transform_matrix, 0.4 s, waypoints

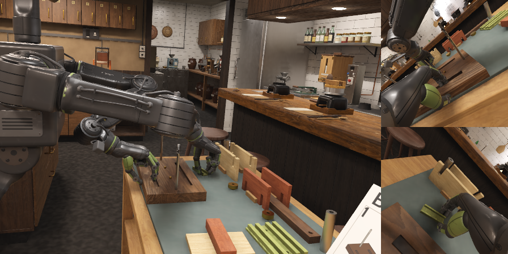R 559 51 29, 1 0 -100, 97 22 1, 20, tips 15 27 125, 24 63 125, 6 62 125, -10 40 66, -21 39 60. L 338 -27 39, 34 -1 -94, -94 0 -34, 24, tips 15 -32 123, 23 -71 126, 6 -72 125, -10 -43 56, -22 -42 51. Base. Camera 179 -949 422, 29 93 -22, 96 -29 7
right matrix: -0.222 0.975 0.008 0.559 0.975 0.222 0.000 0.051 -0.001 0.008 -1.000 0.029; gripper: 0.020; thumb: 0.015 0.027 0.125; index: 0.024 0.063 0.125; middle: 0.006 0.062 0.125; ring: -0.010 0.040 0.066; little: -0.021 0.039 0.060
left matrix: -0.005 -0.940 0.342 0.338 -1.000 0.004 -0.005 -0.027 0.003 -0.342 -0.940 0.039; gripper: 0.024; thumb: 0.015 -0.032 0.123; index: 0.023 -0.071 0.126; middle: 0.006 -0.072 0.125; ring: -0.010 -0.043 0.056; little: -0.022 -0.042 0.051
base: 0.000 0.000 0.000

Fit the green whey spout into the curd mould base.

right matrix: -0.222 0.975 0.008 0.559 0.975 0.222 0.000 0.052 -0.001 0.008 -1.000 0.040; gripper: 0.003; thumb: 0.016 0.044 0.121; index: 0.023 0.054 0.123; middle: 0.006 0.057 0.123; ring: -0.010 0.040 0.061; little: -0.021 0.041 0.055
left matrix: 0.000 -0.941 0.337 0.334 -1.000 0.000 0.000 -0.029 0.000 -0.337 -0.941 0.038; gripper: 0.009; thumb: 0.019 -0.057 0.114; index: 0.021 -0.049 0.119; middle: 0.006 -0.050 0.116; ring: -0.010 -0.044 0.055
base: 0.000 0.001 0.000
